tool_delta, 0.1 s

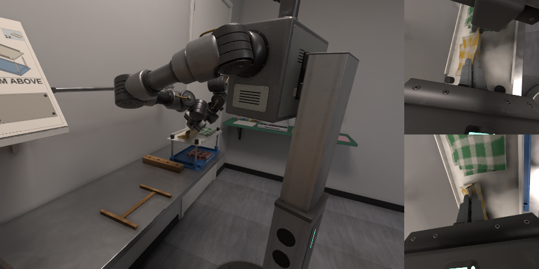R 3 266 1124, -45 79 40, 73 59 -35, 4. L -33 266 1044, -13 61 79, 73 59 -34, 4. Base. Camera 487, 2 28 96, 100 -7 0

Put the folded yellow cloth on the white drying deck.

R500508503500500500501 L498508501501499500501 B500500500
